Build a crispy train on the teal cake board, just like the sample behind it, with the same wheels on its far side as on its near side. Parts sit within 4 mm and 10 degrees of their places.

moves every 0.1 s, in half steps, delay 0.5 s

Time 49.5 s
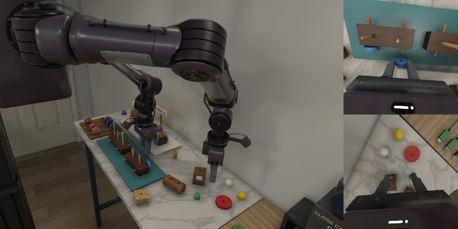C526 R541635406500600500479500402057e511520353 L477644451500600500442500582031e428551500

L486506494499500498500
L486500494e503496501
L486500494e504496499
L487498493
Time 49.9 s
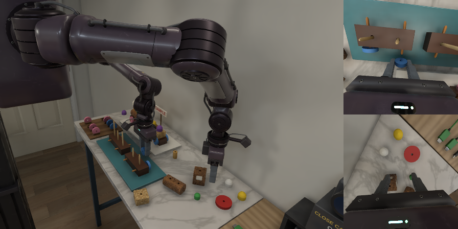C526 R541635406500600500479500402057e511520353 L477646451500600500442500582031e427552500

L487498491
L487498493
L491500497
hold
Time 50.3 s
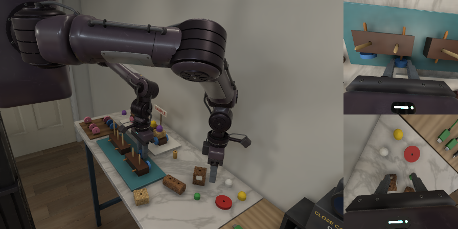C526 R541635406500600500479500402057e511520353 L474648449500600499442501582031e427553500

L496498501
hold
L498498501502500499519
hold
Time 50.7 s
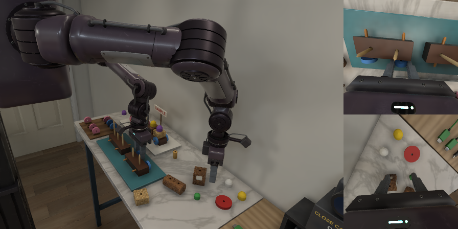C526 R541635406500600500479500402057e511520353 L472648448500600499442501582031e426553500

hold
hold
hold
hold
L498496501
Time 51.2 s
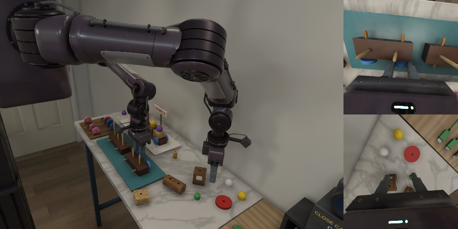C526 R541635406500600500479500402057e511520353 L472648448500600500442500582031e426553500

L498486501
L498472501
L499456503500502500500
L497444505501504502500
L494438506500514500500e514450517
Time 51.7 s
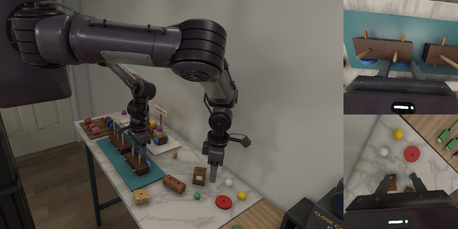C526 R541635406500600500479500402057e511520353 L472648448500600500442500582050e426553500

L486438510500526500500e515428522
L474440523500532500500e504420532
L459444536501534502500e490418541
L446454548501536502500e471434549
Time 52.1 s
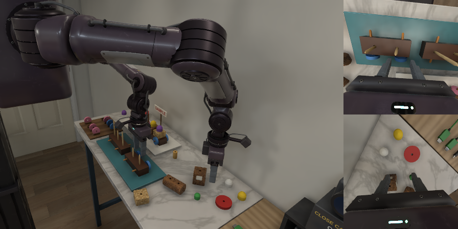C526 R541635406500600500479500402057e511520353 L472641448500600500443500582050e427551502

L436462557500536500500
L428474564498536501500
L423482570501536502500
L422492572501534502500
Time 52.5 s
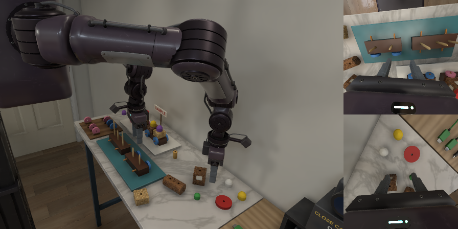C526 R541635406500600500479500402057e511520353 L468628452501600500460500592050e428537507

L422498572500532500500e405480550
L421502570500530500500e398482544
L421506570500528500500e393488533
L422510572500528500500e384496523
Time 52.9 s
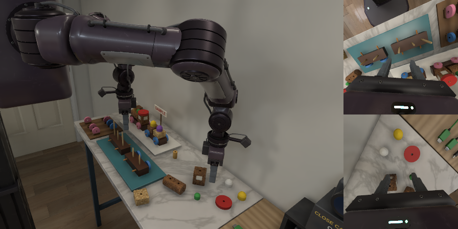C526 R541635406500600500479500402057e511520353 L454620465501600500487500599050e417526520

L422512572501530502500e379504516
L419516571501530502500
L419520571502530499500
L423522570502532499500
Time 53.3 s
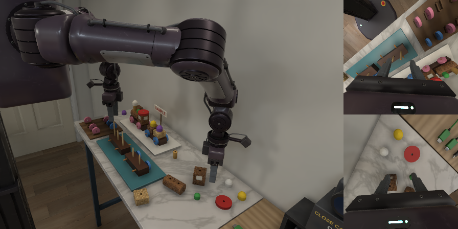C526 R541635406500600500479500402057e511520353 L437620480500600500512500599050e396522531

L425524569500534500500
L428526566500536500500
L432528563502536499500
L439528554503536501500
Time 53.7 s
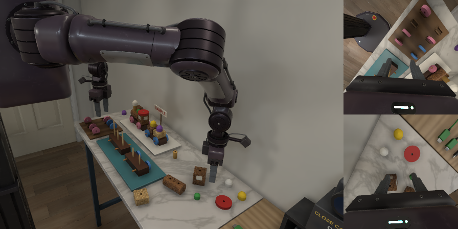C526 R541635406500600500479500402057e511520353 L420623496500600500533500594050e368522534

L451526544501536502500
L466522531500536500500
L477520520502534499500
L488518508502524499500
